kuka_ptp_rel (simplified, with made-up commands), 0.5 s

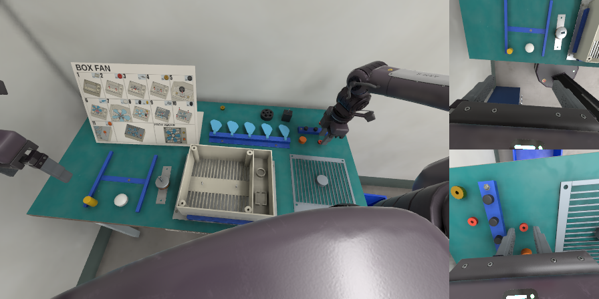R joints 95 76 -124 80 -61 6 28, 416 -536 36, 1 0 -100, -91 41 -1, 34. L joints 150 58 -136 121 -82 28 -62, 400 285 299, 0 0 -100, -42 -91 0, 110. Torso joints 755. Base. Camera 120 -23 652, 51 -17 -85, -32 -95 0

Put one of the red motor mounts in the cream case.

R: PTP_REL {A1 -3.18, A2 -1.75, A3 -0.35, A4 -1.76, A5 3.39, A6 0.77, A7 0.63}
L: PTP_REL {A1 0.04, A2 0.05, A3 0.00, A4 0.06, A5 -0.02, A6 -0.01, A7 0.01}
